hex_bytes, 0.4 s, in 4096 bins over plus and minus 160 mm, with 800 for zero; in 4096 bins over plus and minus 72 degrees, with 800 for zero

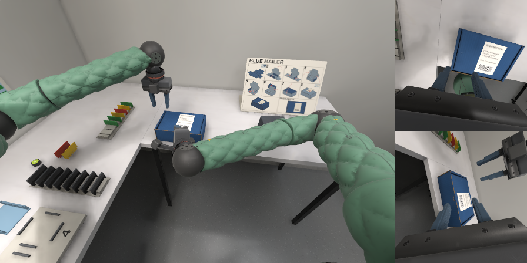R -81 440 455, -27 38 88, 7 -91 42, 50. L -162 404 609, 0 100 -1, 99 0 -16, 50. Base. Head -7 42. Camera 1385, 0 68 73, 100 0 0

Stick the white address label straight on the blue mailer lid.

8028008018008008008B18047ED7EF7FC7FE7FE8A8800800800800800
